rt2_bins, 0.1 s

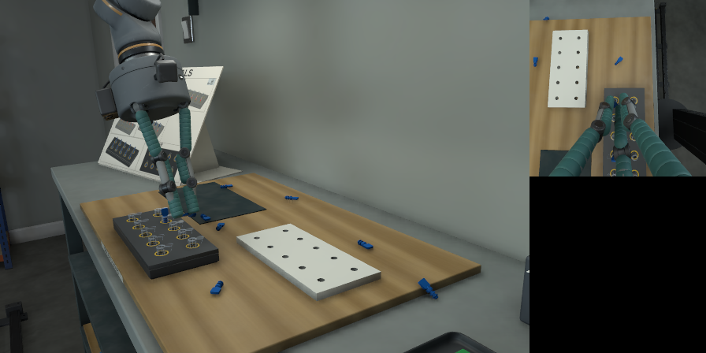R 407 -222 89, 4 -41 -91, -75 -62 24, 13. Base. Camera 223 -794 278, 47 85 -25, 87 -49 -4

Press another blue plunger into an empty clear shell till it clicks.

0 123 146 129 110 136 139 238 128 128 128
